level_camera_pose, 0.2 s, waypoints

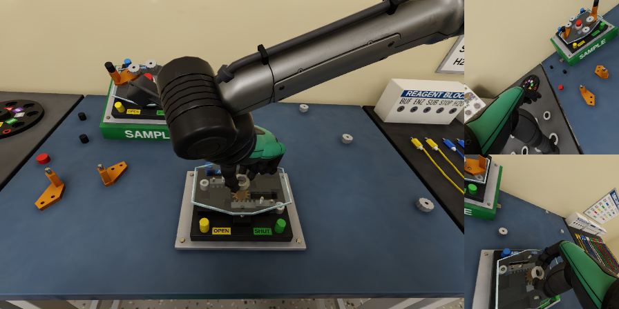R 33 292 254, 3 100 2, 59 -3 81, 21, tips 15 27 125, 24 63 125, 7 63 126, -10 43 56, -22 42 51. L -441 226 212, 0 100 0, 10 0 -100, 96, tips 15 12 123, 21 -106 124, 4 -106 125, -13 -107 122, -28 -104 102. Base. Head -16 32. Camera 380, 4 69 73, 100 -6 0
R508573313503600502559497581021t500500500i500500500m500500500r500500500l500500500 L390556303500600500510500400096t500500500i500500500m500500500r500500500l500500500 B500500500 E500500

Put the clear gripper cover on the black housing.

R508574314503600502559497580006t501511498i499496499m499494498 L390557303 E499500
